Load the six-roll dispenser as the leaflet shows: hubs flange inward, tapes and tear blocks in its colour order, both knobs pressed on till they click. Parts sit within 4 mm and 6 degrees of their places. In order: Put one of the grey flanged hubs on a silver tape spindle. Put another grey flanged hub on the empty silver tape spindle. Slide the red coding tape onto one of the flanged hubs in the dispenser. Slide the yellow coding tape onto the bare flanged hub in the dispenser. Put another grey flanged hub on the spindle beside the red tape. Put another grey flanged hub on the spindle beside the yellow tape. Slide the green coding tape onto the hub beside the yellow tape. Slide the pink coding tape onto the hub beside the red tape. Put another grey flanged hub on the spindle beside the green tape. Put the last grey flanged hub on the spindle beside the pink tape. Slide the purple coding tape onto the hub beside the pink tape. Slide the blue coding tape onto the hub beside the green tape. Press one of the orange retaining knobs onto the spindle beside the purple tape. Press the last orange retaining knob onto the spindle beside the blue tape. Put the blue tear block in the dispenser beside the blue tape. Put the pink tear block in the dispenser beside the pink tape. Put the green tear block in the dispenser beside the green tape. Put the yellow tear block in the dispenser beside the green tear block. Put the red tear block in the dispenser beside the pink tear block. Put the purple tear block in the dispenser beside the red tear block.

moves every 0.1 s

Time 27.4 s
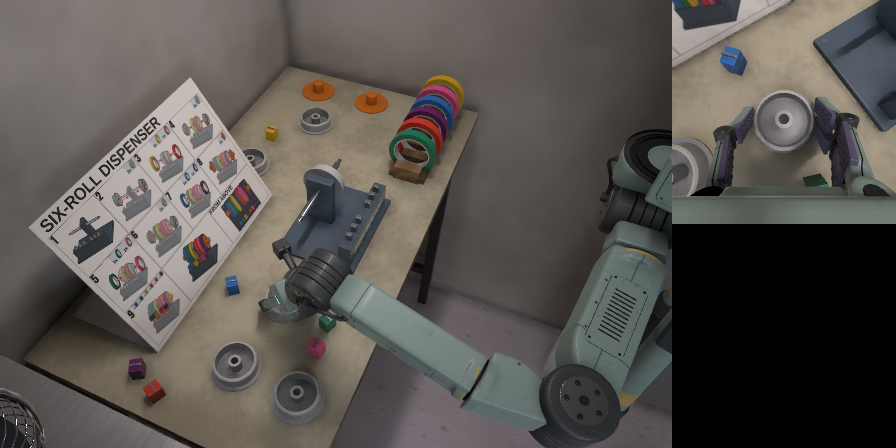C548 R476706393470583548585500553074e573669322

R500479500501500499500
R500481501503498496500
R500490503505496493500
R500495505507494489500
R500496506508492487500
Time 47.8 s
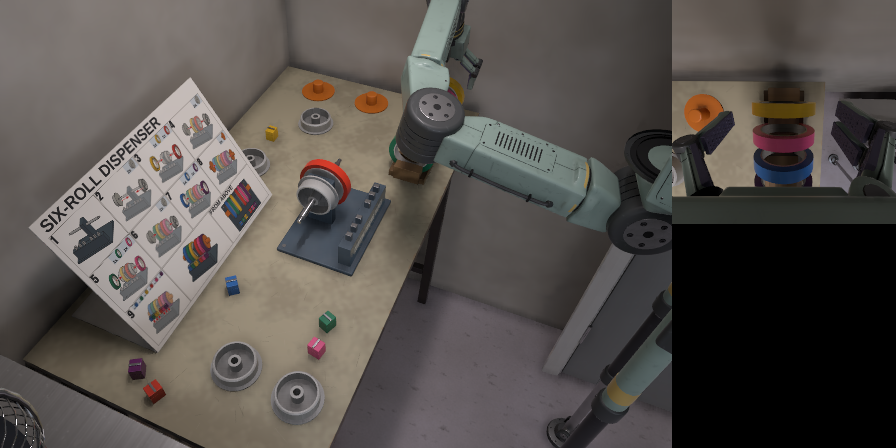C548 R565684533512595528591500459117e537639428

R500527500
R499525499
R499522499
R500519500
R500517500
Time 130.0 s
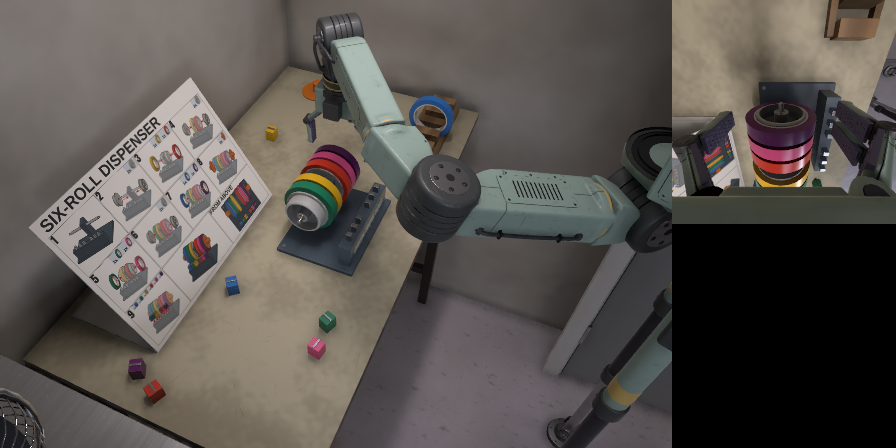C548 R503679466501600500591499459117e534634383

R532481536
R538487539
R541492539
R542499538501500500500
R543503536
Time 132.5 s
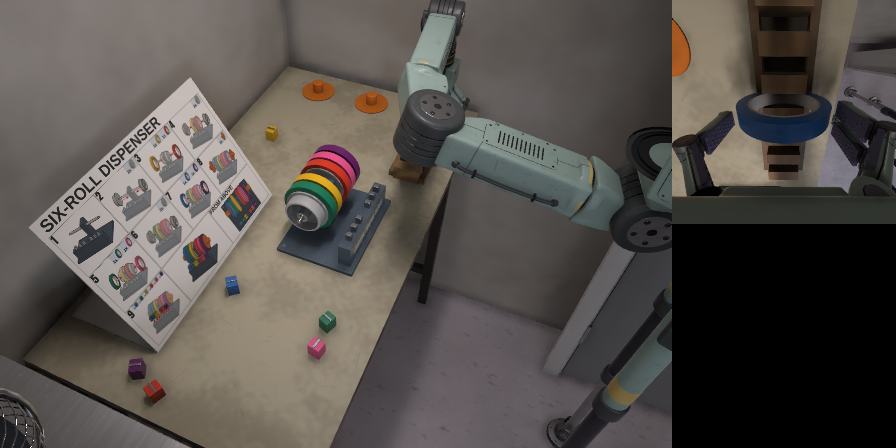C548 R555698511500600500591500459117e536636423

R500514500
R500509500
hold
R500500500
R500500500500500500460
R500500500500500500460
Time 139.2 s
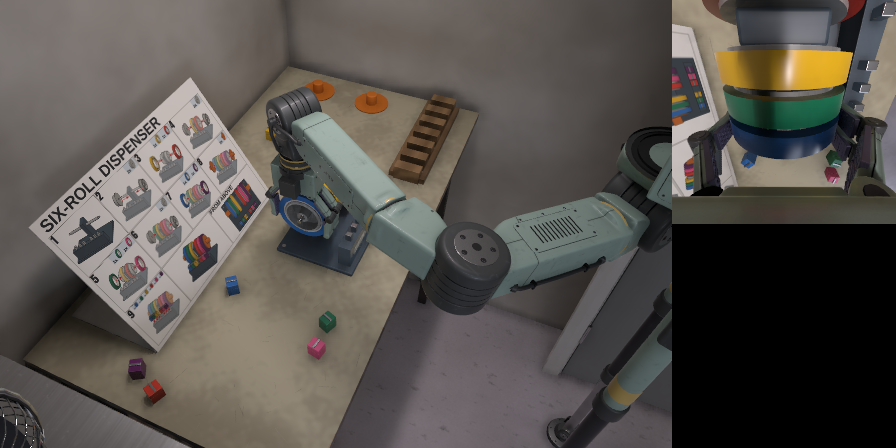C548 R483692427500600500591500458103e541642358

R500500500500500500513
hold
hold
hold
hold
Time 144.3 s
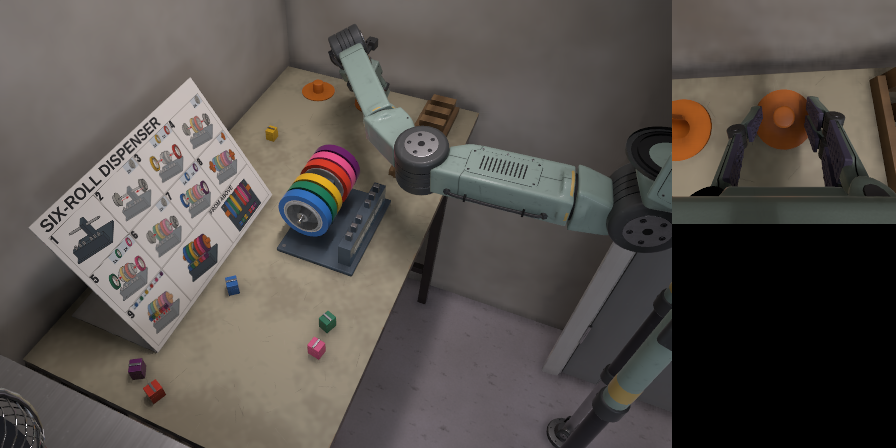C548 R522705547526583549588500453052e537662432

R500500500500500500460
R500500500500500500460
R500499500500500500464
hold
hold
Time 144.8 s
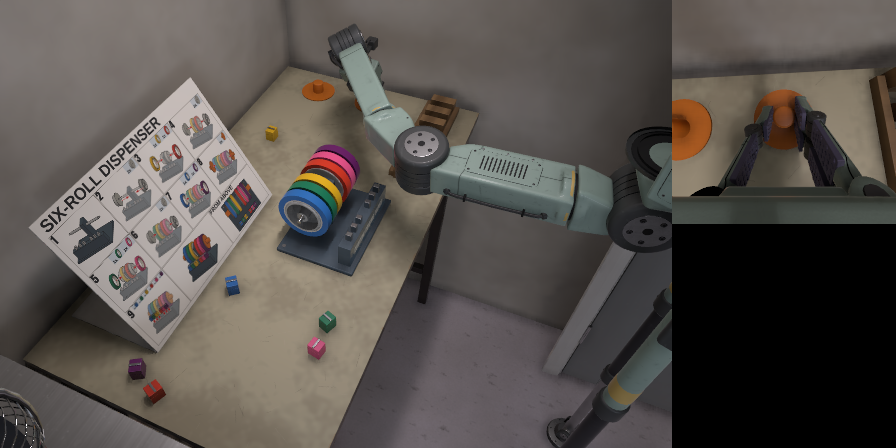C548 R522705547526583549588500453027e537661432

hold
hold
R500494500
R500482499
R499478495497501501500
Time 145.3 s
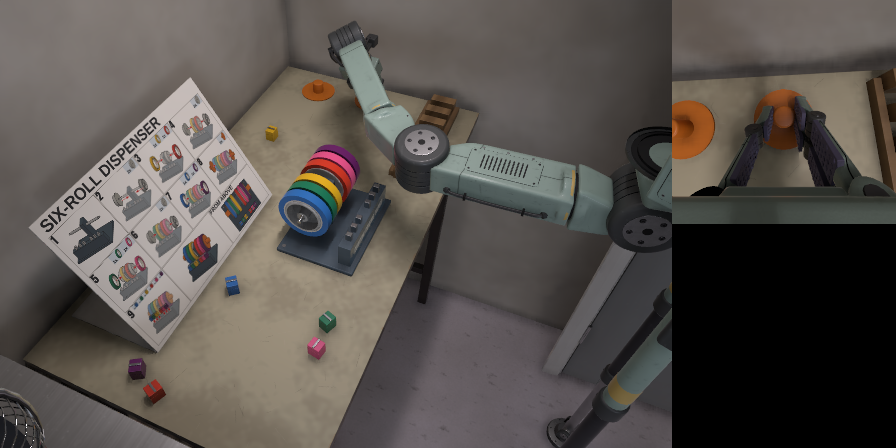C548 R522702547526583549588500453026e537660432

R498485488493501503500
R496494482489500505500
R494497476486499507500
R494496473484499508500
R494496472483499508500
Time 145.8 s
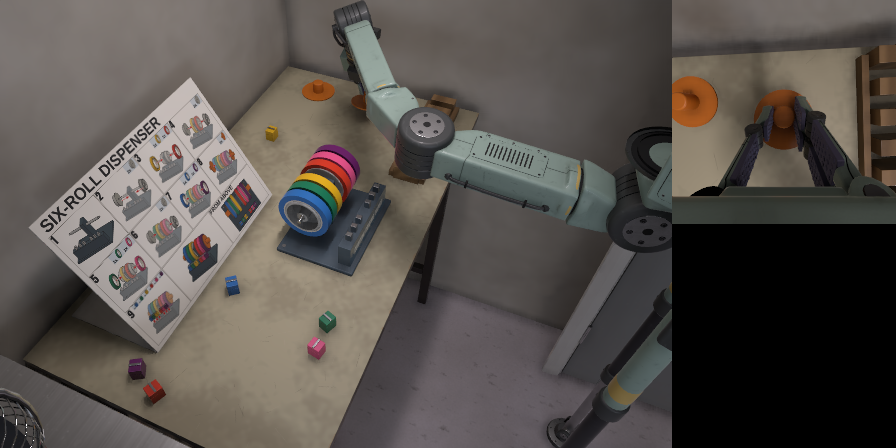C548 R520697537517593532588500453026e537650432

R494497472483500508500
R494498472482500509500
R494497473483499509500
R495496473483499508500
R494496474483500508500
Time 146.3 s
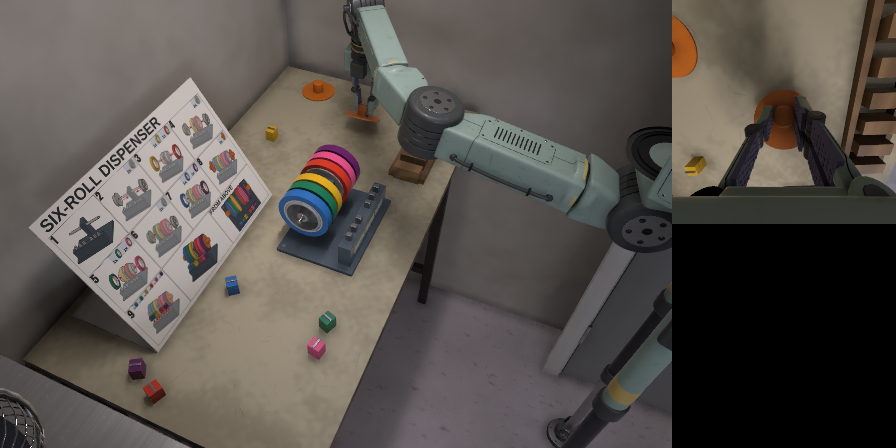C548 R517696522502600502589499455026e539641434

R494497474482499508500
R495497474482499508500
R494496473482499509500
R494496474483500508500
R494496474483500508500
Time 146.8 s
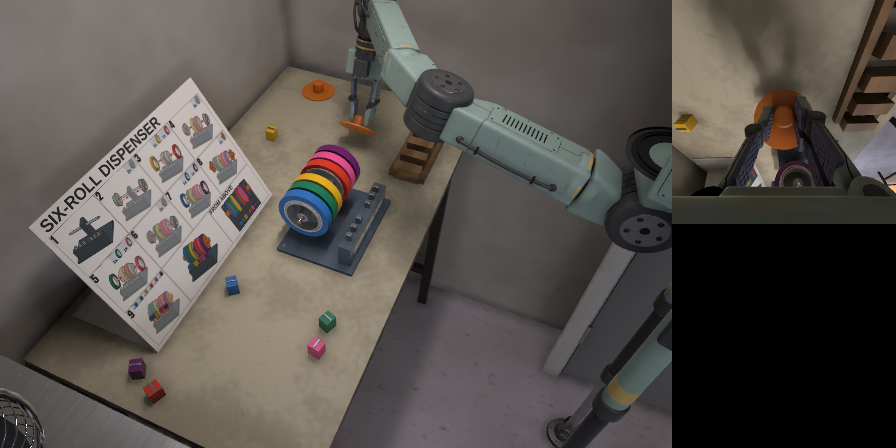C548 R514694508487595471590499456026e542636438

R495496474483499508500e508487507
R495496473483499509500e507488508
R494495473483499509500e507489507
R494495473483499508500e508489507
R494495473483499508500e508490507
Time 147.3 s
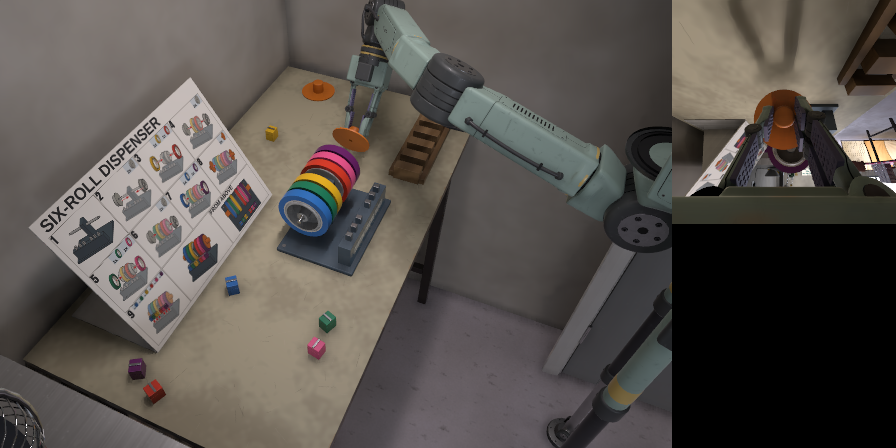C548 R511692496475581446590500457026e545630441

R494495473483499508500e505495504
R494495474484499508500e505494504
R496496477486500507500e506491505
R496498479490500505500e504491501
R493500480495500502500e499492492
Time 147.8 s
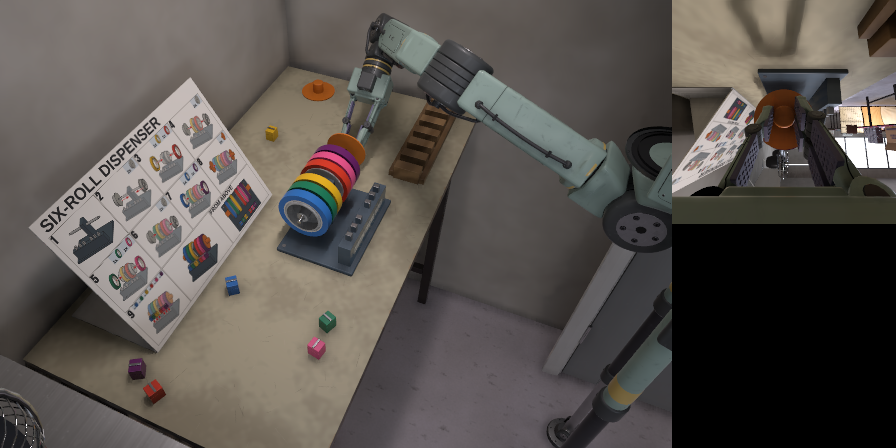C548 R508689481466558426591500458026e548626443

R493501484498499501500
R496500492
R500500499500500500500
hold
R500500500
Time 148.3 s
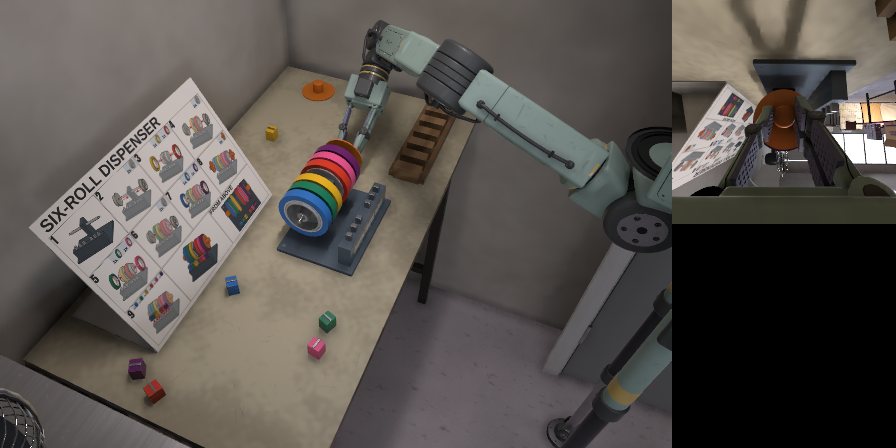C548 R506690477466556425591500459026e547624440

R499500498
R498500495
R497500492
R496500492
R497500494
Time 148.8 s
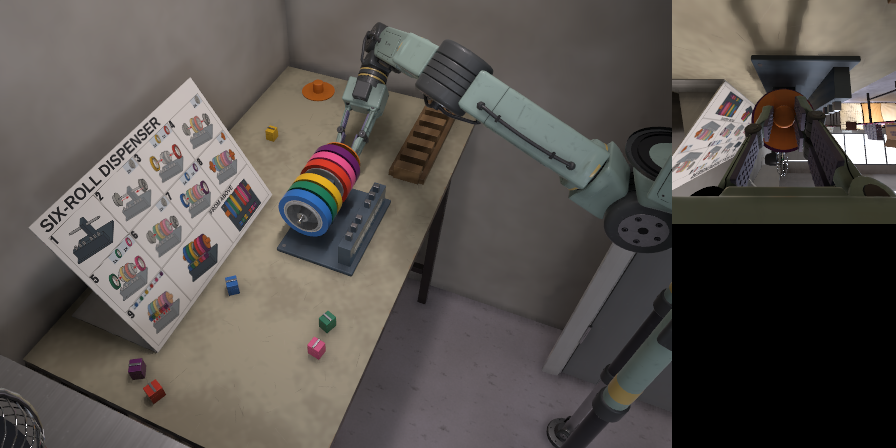C548 R505690474465556425591501458026e546623438

R498500496
hold
R500500500
hold
hold
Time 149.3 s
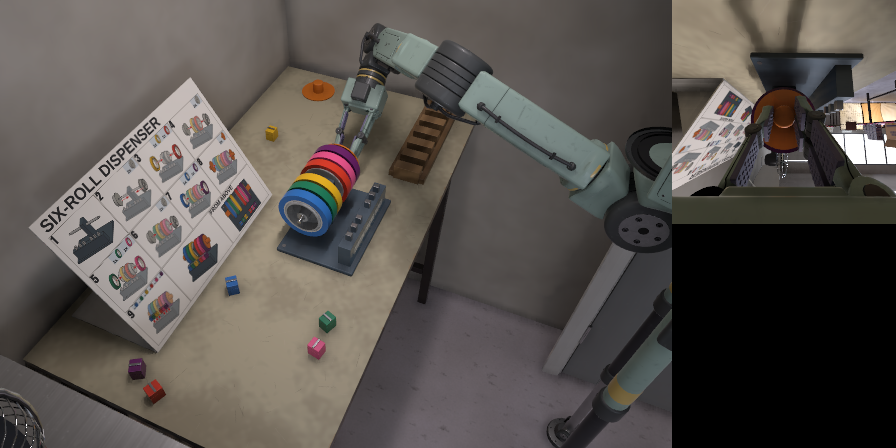C548 R505690473466556425591500459026e546623438

R499500496
R497500493
R496500491
R496500492
R495500489
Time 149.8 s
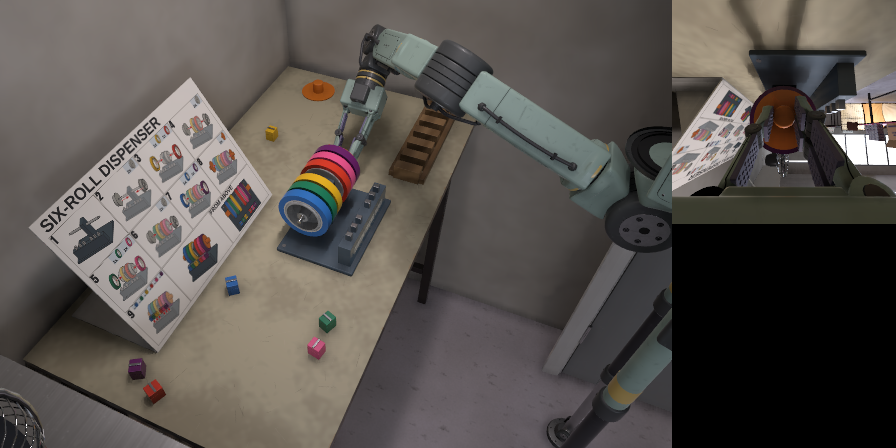C548 R504690472465557425591500458026e546622436

R494500487
R494500487
hold
R496501492
R498501496
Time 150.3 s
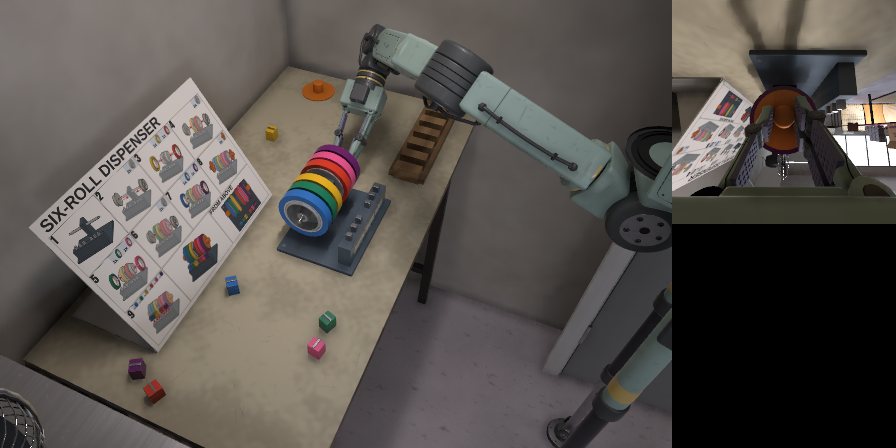C548 R504690472465557426591500458026e546622435

R500501500
R502500503
R502500503499499500500
R501500503
hold
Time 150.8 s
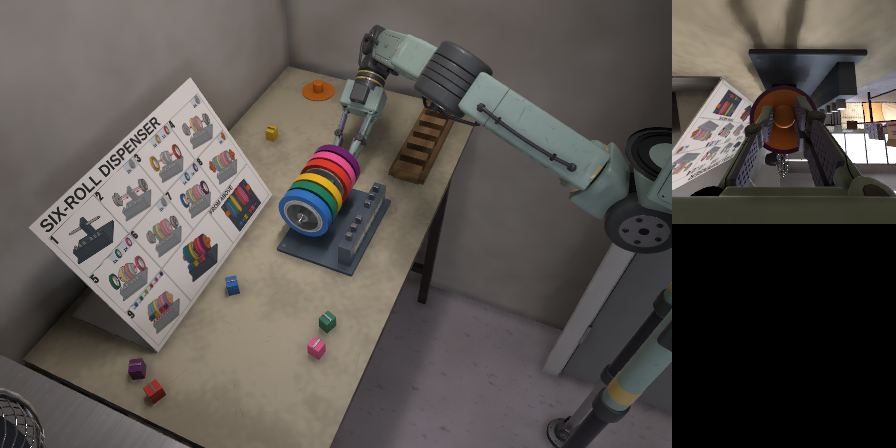C548 R504690472465556425591500458026e546623436

hold
R502500503500500500516
hold
hold
R500500501
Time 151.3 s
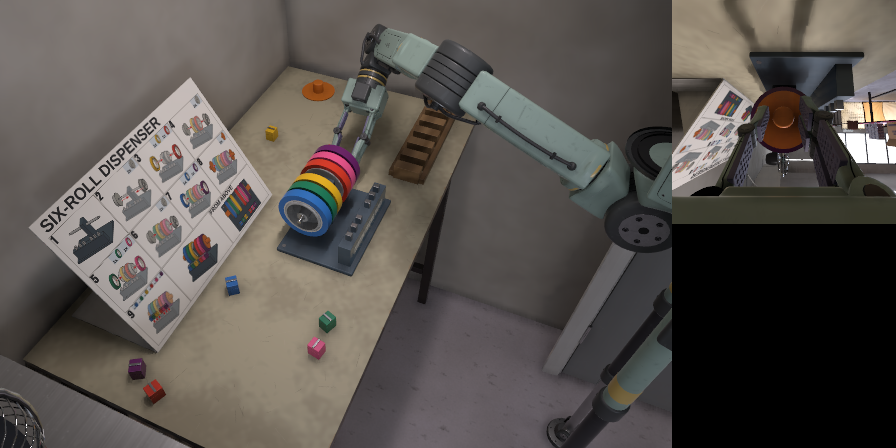C548 R505690473465556425591500458042e546623437

hold
hold
R502496506
R506489517501499500500
R507488525504498500500
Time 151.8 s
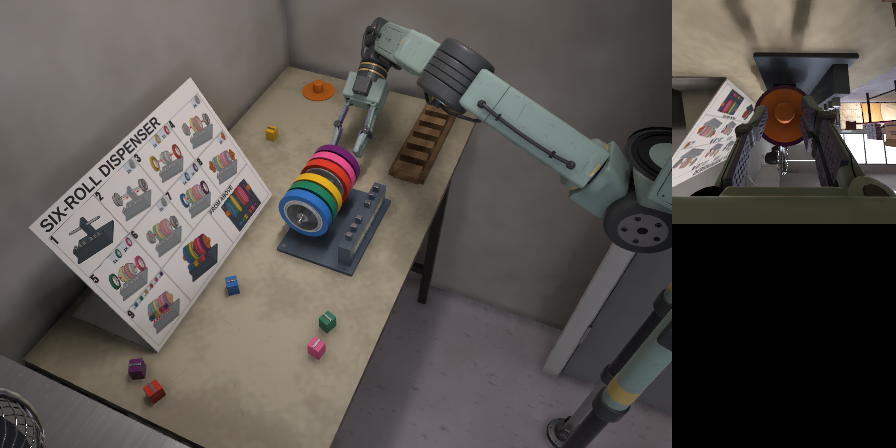C548 R506687477466557425591501459042e547623439

R503493526508496500500
R497499527512494501500
R494502530515493501500
R493502532517493501500
R493502532518492502500
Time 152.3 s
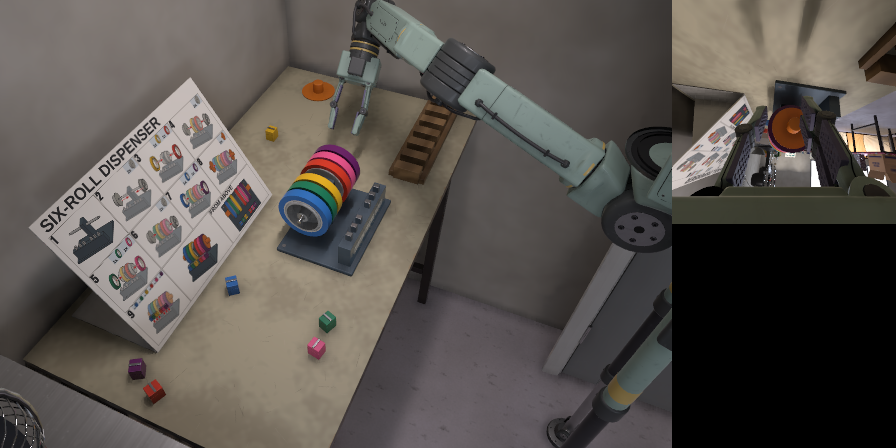C548 R504686493474573437595510472042e550627446

R493502531518492502516
R493503531519492501500
R493502530518493501500
R493502531518492502500
R493502531518492502500
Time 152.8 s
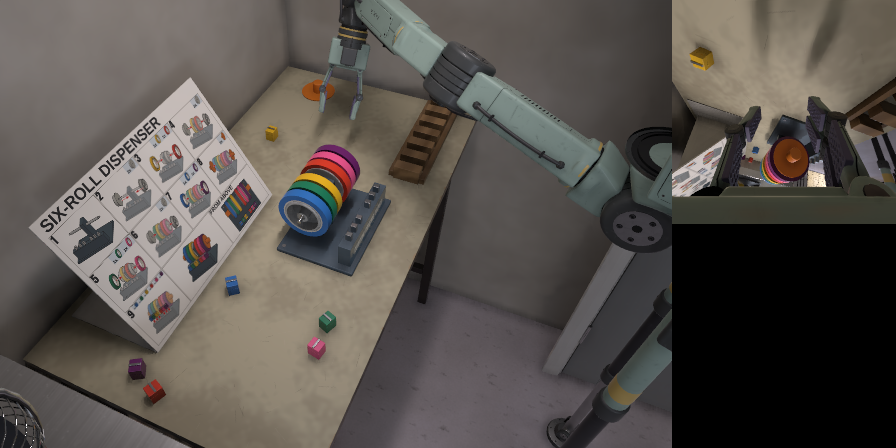C548 R500687509480589460598519492058e552632451

R493502530519492501500
R493502530519492501500
R493501530518492502500
R493501531518492502500
R493501530519492502500
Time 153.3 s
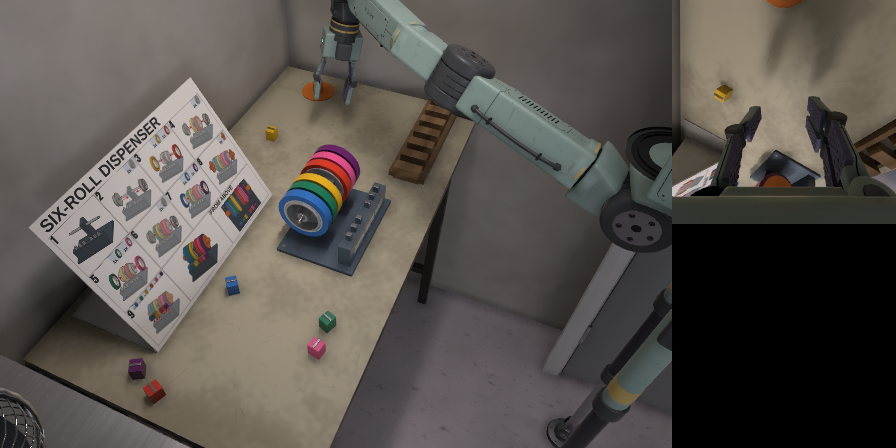C548 R497688525481598488597520513058e553634453

R493501530519492501500
R493501530518492501500
R493501531518492501500
R493501531518492502500
R492500532519492502500
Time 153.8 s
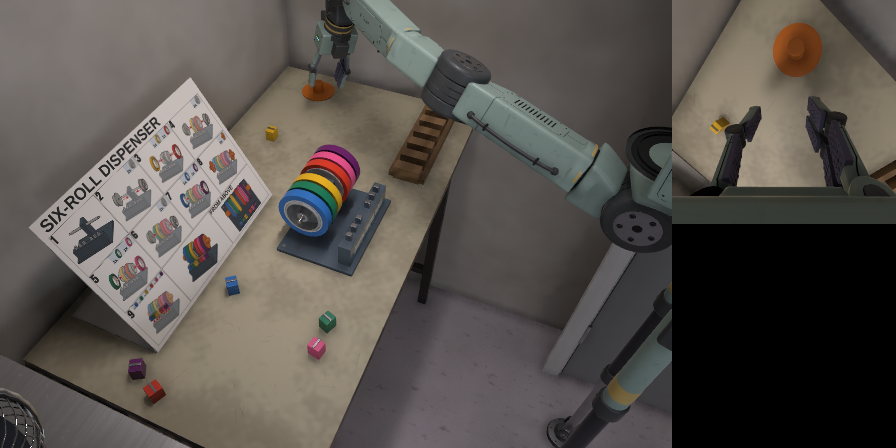C548 R494689539480597514594515531058e551636452

R492501532519492502500
R492501532519492501500
R492501533519492501500
R493500531517493502500
R494501527514494502500
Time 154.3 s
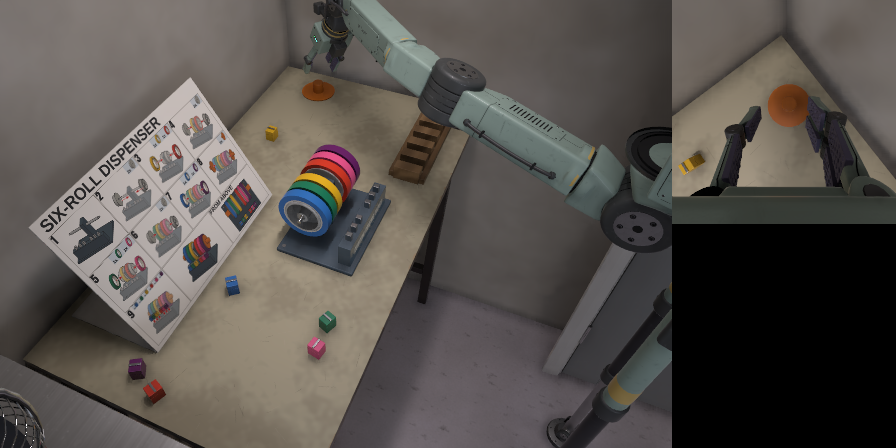C548 R490689557473587542587503549058e550640452

R495506520511495501500
R497514512
R499516505503499500500
hold
hold
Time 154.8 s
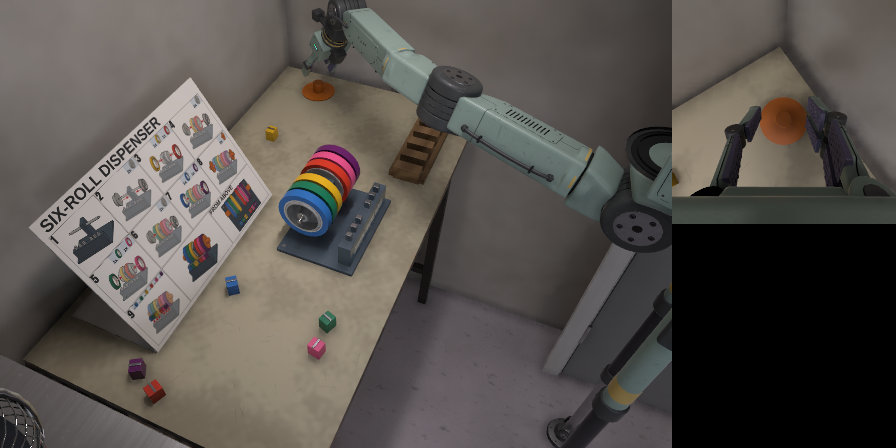C548 R488694561471583548585500552058e550644453

R500499500
hold
R500505500
R499513501500500501500
R499519501
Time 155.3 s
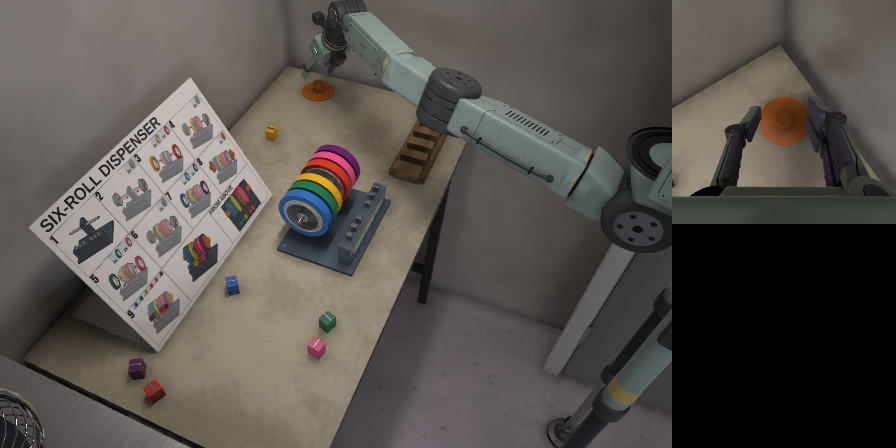C548 R488698562470583548585500552058e549645453

R499520501
R499517500
R500515500
R501511500
R500505500
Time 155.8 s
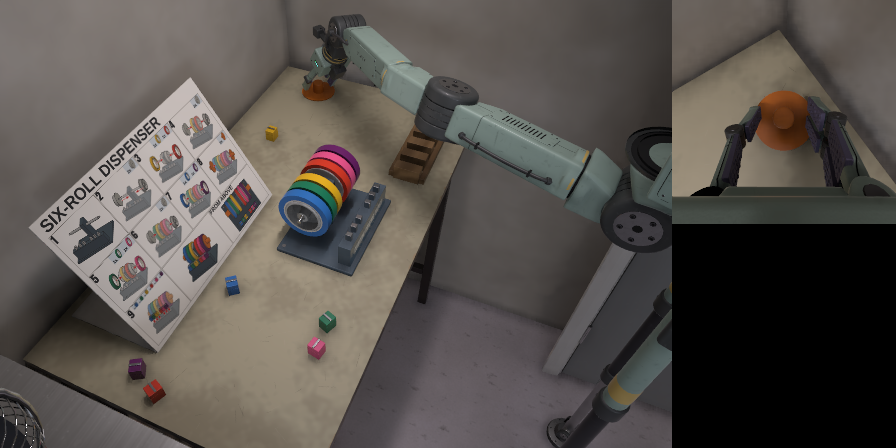C548 R488705562470583548585500552058e549649453

hold
R500499500500500500460
R500500500500500500460
R500500500500500500460
R500500500500500500460
R500500500500500500460
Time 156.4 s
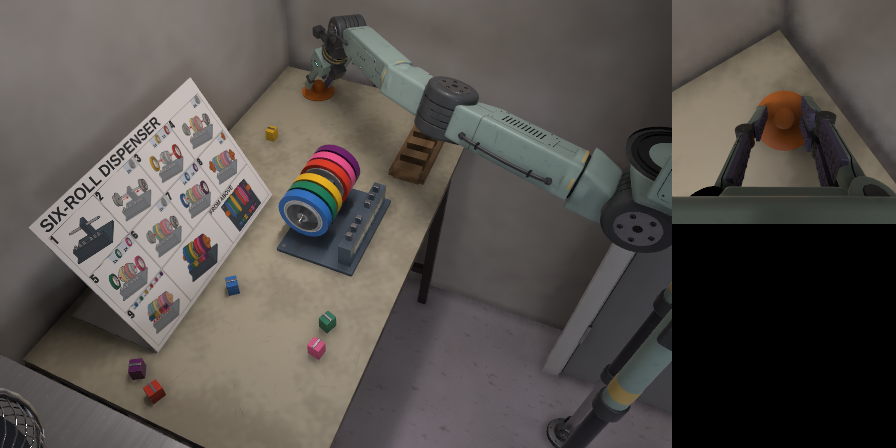C548 R488705562470583548585500552038e549649453

R500500500500500500462
hold
hold
hold
hold
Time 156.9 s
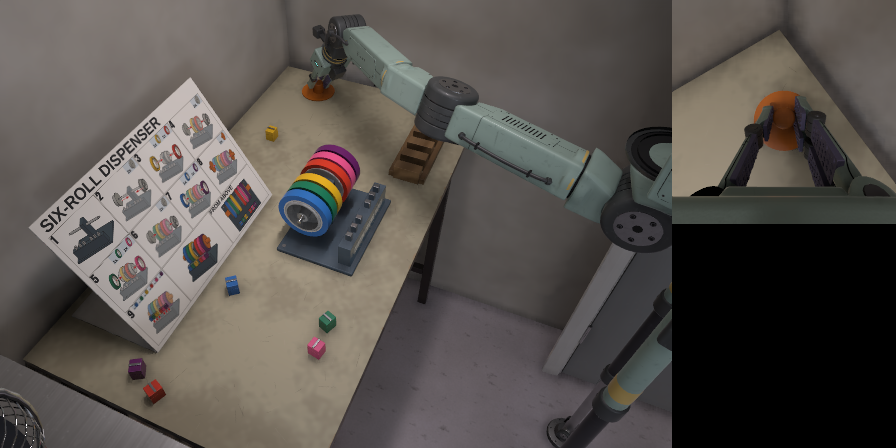C548 R488705562470583548585500552027e549649453

R500498499
R500487498
R499475495501499498500
R499473483503497495500
R498478469505495492500e477475457
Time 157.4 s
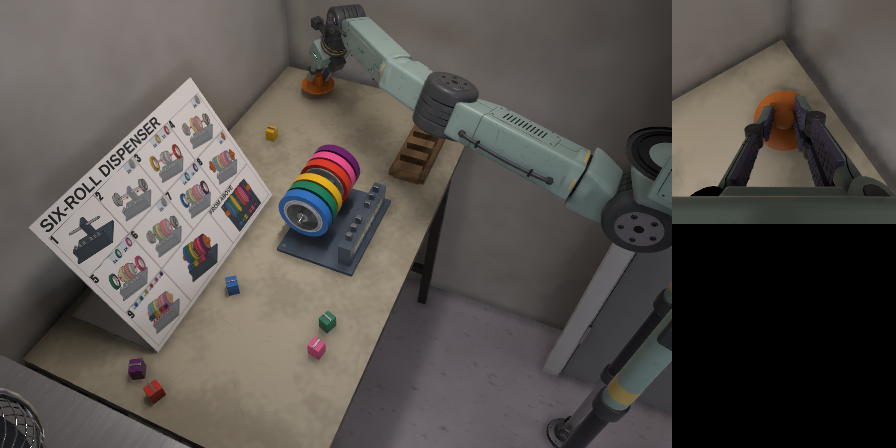C548 R488697559472583549584497554026e546644448

R496480456507494490500
R497479451508493487500
R497478448508493486500
R497477448508493486500
R496478447508492486500
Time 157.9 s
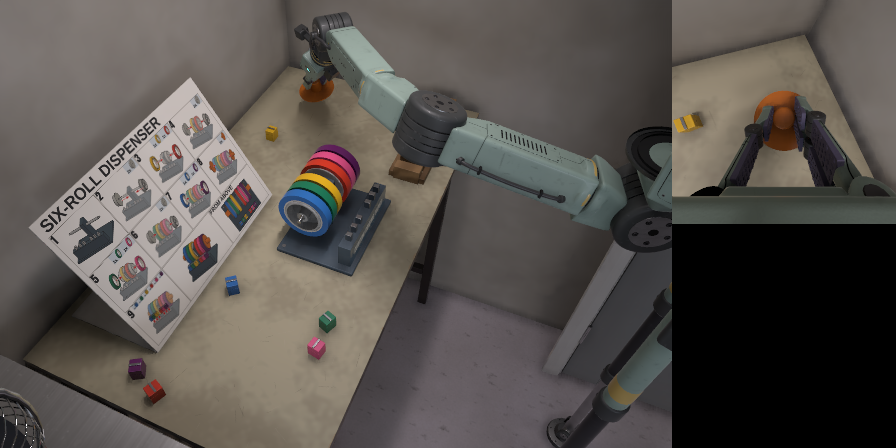C548 R486686534481580557573473562026e535633416

R496479447508492486500
R497481449508493487500
R497481448508492487500
R497482447508492487500
R496483446508492487500
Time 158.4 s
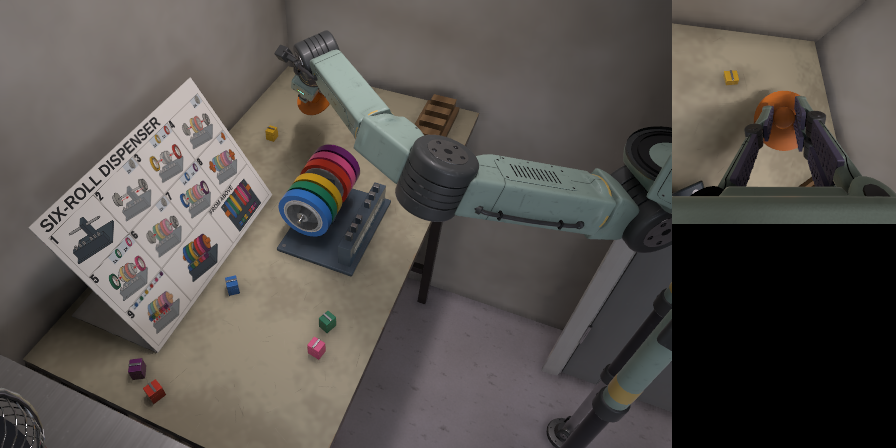C548 R485676506489574567554448566026e534631386

R497484447509493487500
R497485446509493486500
R497487446509493486500
R497488446508492487500
R497488444508492487500
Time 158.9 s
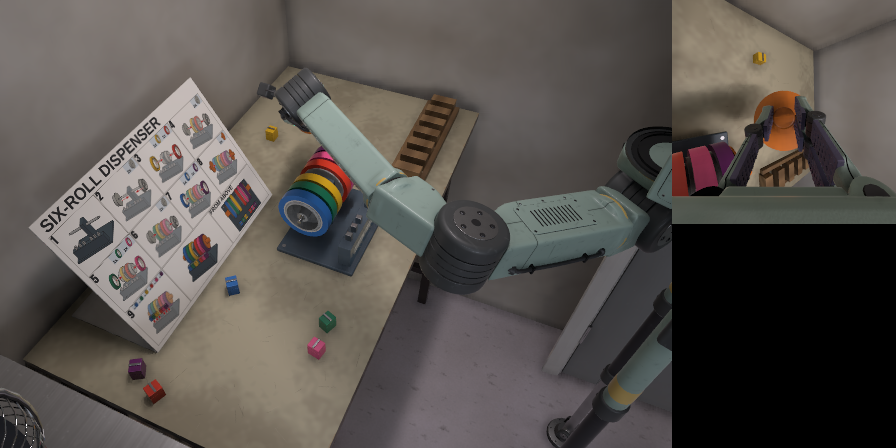C548 R483668478495564576531428562026e541636360

R497488444509492487500
R497489445509492487500
R497489447509492487500
R497489445509492486500
R496489445509492486500
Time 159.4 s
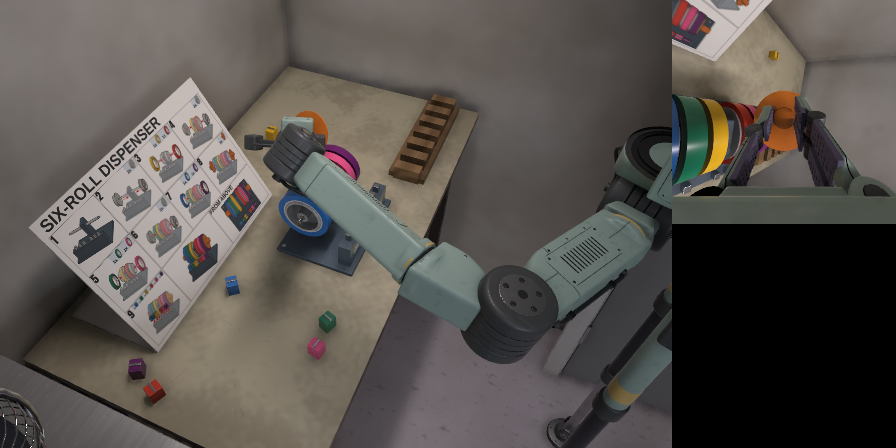C548 R482662449496552585503415553026e552644339

R496489444509492487500
R496491446508493487500
R496499447509493487500
R495509449509492487500
R494525459509492487500
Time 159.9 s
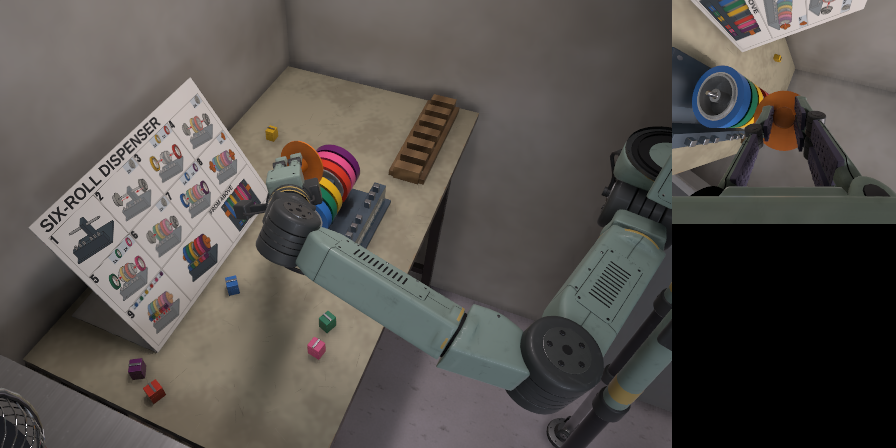C548 R480659423495541591479410539026e564653327

R492539468508493488500
R493549479507495490500
R493552485505495492500
R494546491504496493500
R496538495503497495500
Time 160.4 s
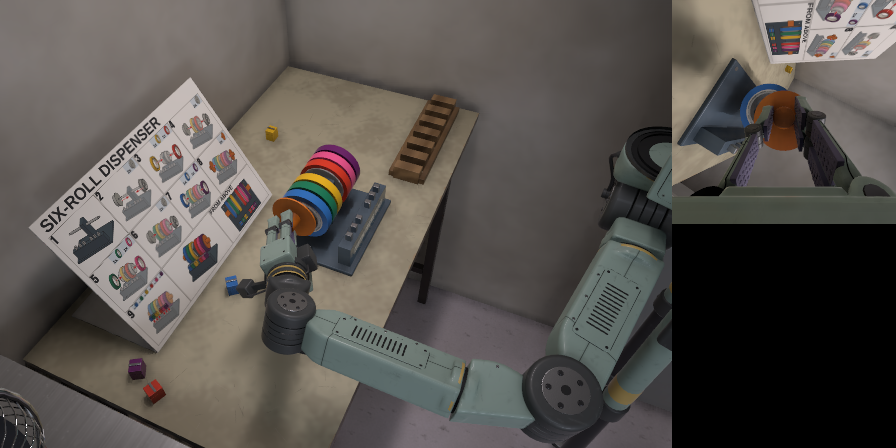C548 R476683410491529595457412523026e568670325

R501523504502498497500
R504511510
R504504509
hold
hold
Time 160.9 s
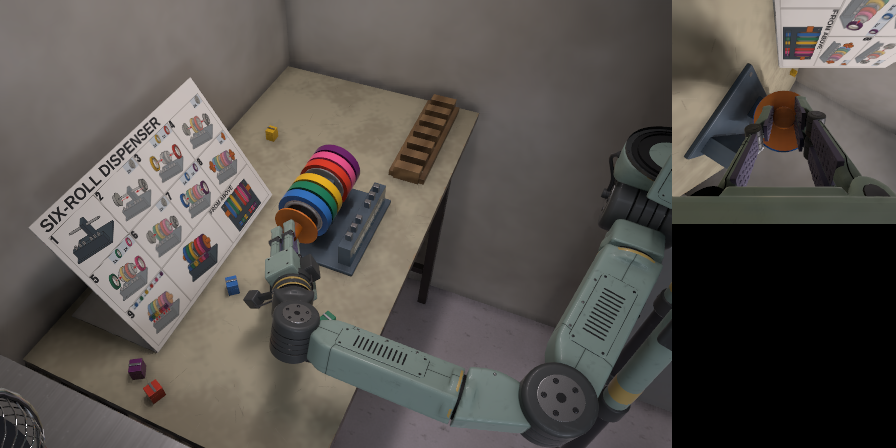C548 R477690412490528595455413521026e569674326

hold
R502499504
R504499507500501499500
R504500508
R503500507
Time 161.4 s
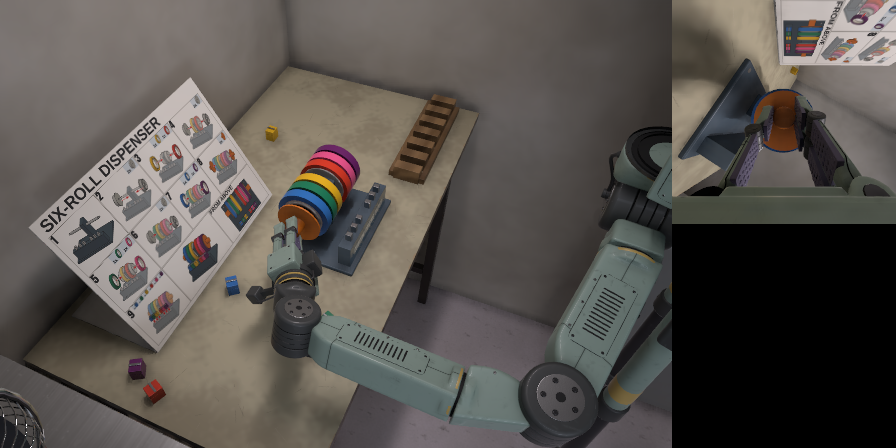C548 R478690414491528596454414521026e569674326

R502500506
R502500505
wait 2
R501500504
R500500503
R500501503
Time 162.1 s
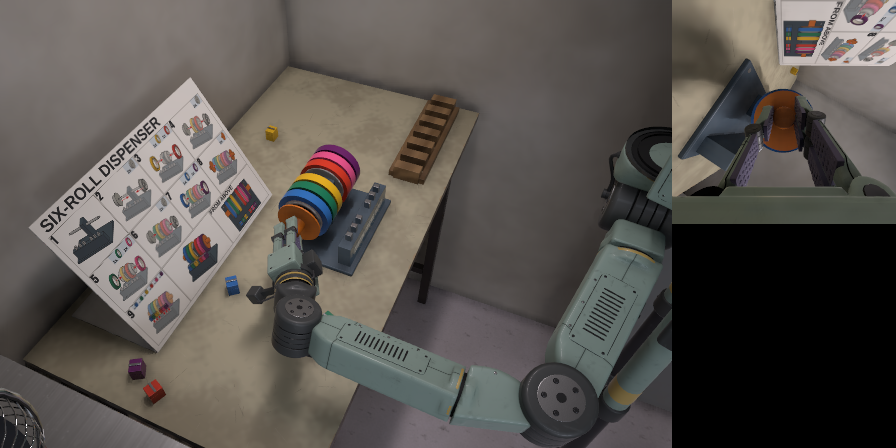C548 R478690414491528595454414521026e569674325

R501501503
R502501502
hold
R501499499
R500498499
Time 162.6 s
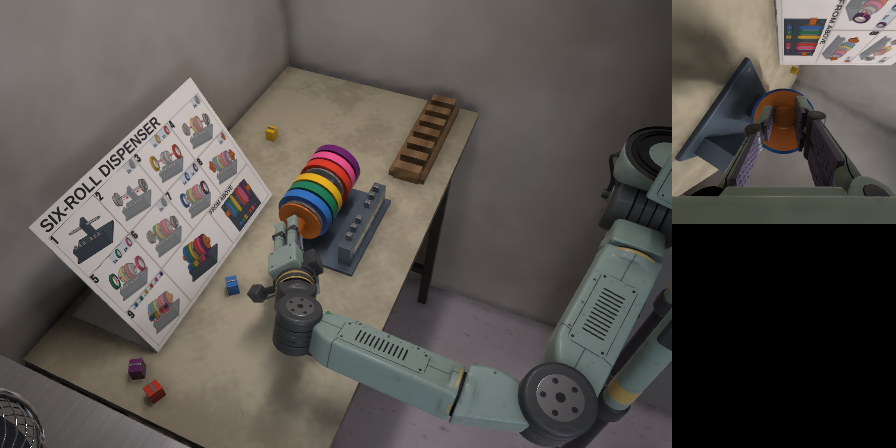C548 R479690415491528596454414521026e569674326

hold
R499499500
R500499501
R502500502
hold
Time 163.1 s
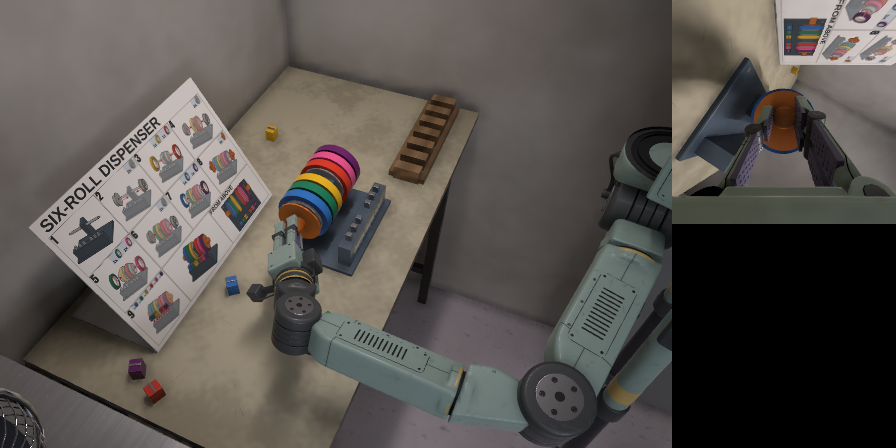C548 R479690415491528595454414521026e569674326

hold
hold
R502499503e500496499
R504499507
R504499508
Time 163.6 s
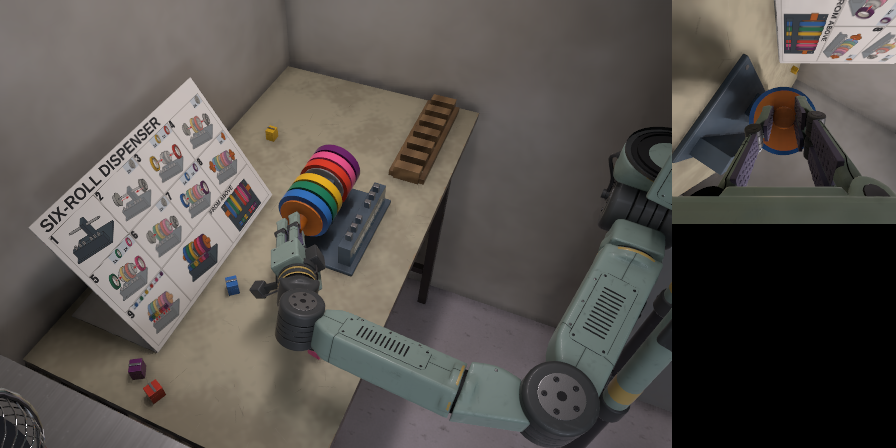C548 R479690417490528595454414521026e569673325

R504499508
R506500511
R507500513
R507500513
R506499512
R504499508
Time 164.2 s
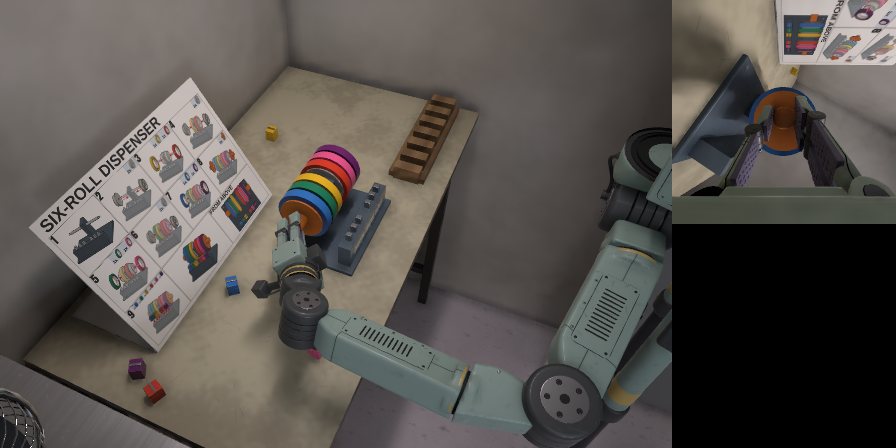C548 R480690417489529595454414521026e570673324

R502499504
R500499500
R499499497
R499499496
hold
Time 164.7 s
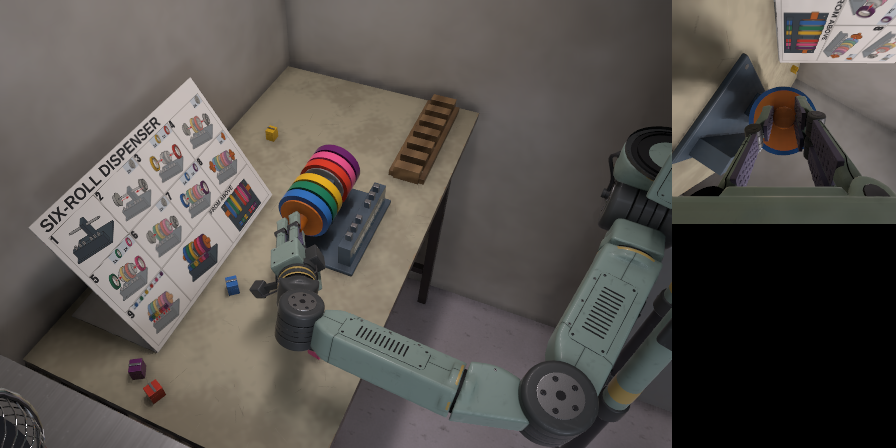C548 R479690417491528596454414521026e569674326

hold
R499499497500500500516
hold
hold
hold
hold
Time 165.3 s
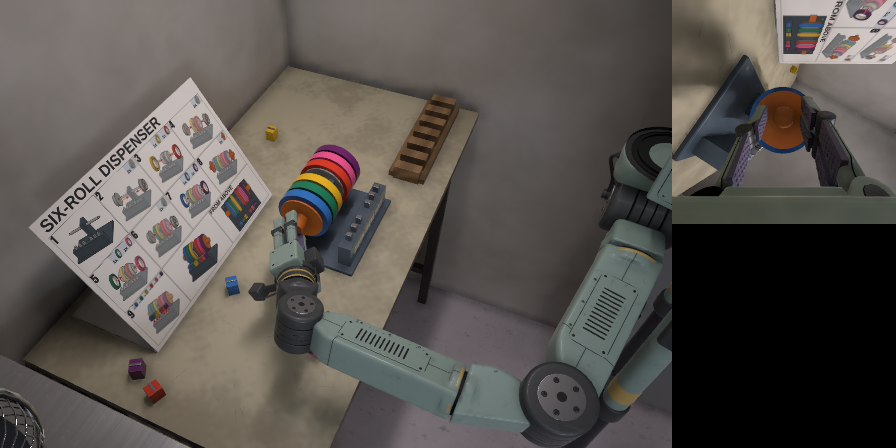C548 R479690416491528596454414521043e569673325

hold
R500498493
R501495482499500500500
R500494478496501501500
R496497485493501501500
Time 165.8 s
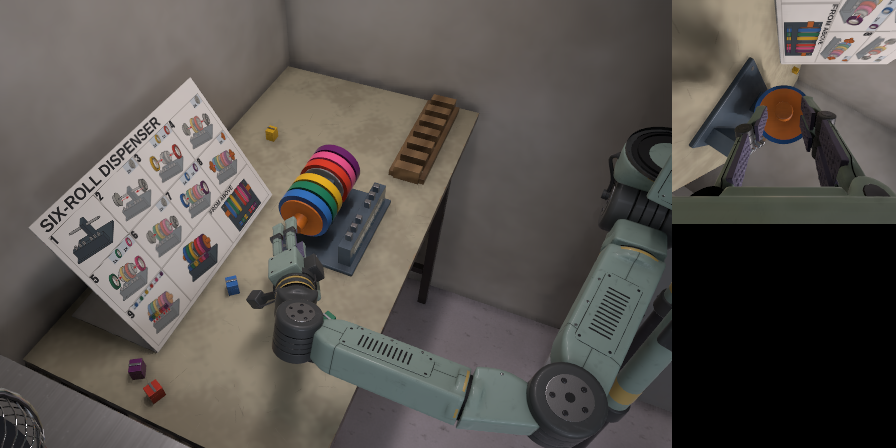C548 R479688410491530595455414523043e571671324

R491500492489502500500
R487502496485503500500
R485501497482504501500
R485501497480503501500
R485502497480503501500
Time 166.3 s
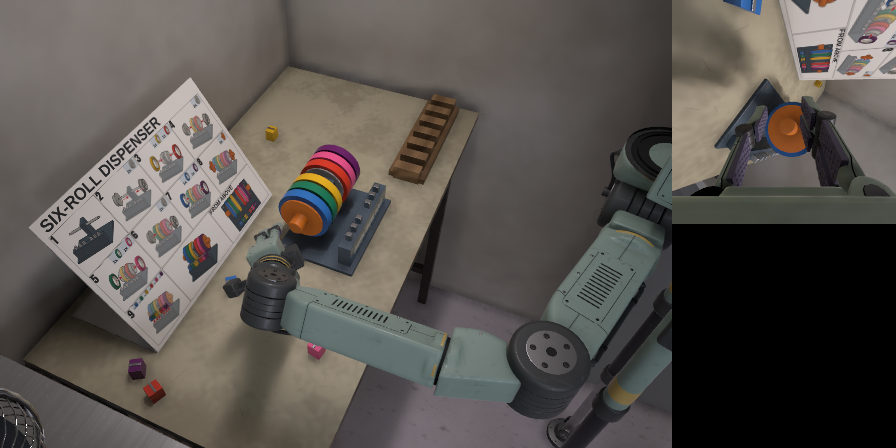C548 R472689407496558582458425551043e562656329

R486502497481503501500
R485501497481503501500
R485501496481503501500
R486501496481503501500
R486501497481503501500
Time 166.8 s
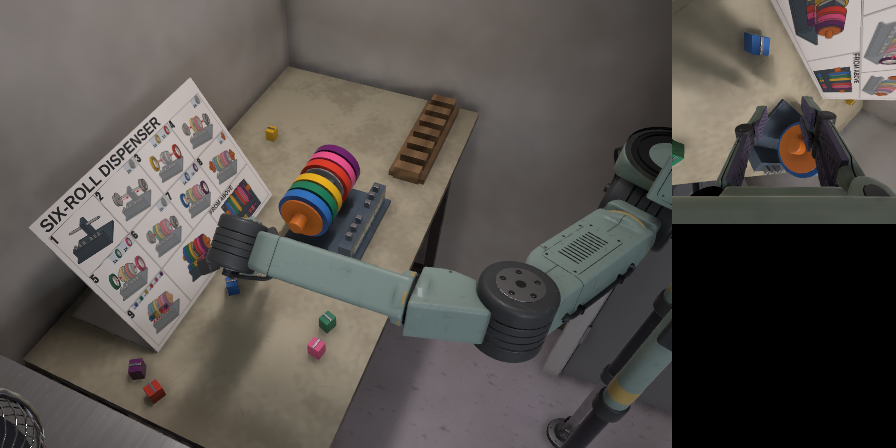C548 R464690405499582558463446575043e552641341

R486502497481503501500
R485502496481503501500
R485502496481503501500
R485501496481503501500
R485501496481503501500
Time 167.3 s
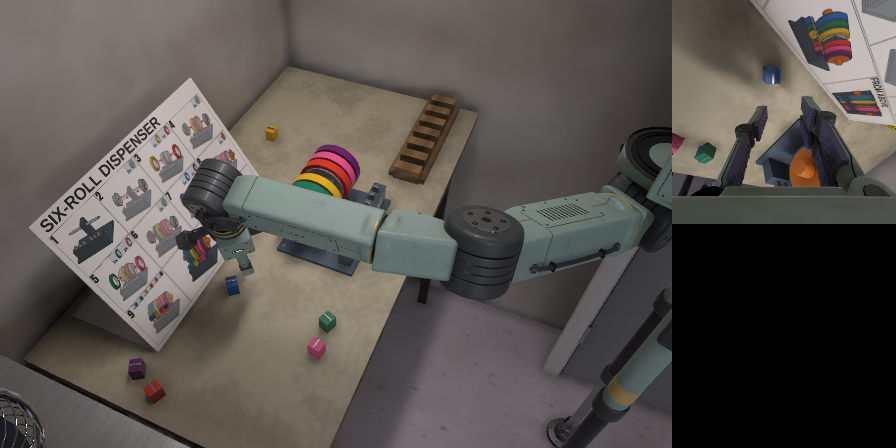C548 R457690403500595531467471590043e543632357

R485501496481504501500
R485501497482504501500
R488501497484502501500
R492506498489501501500
R495515499494501500500
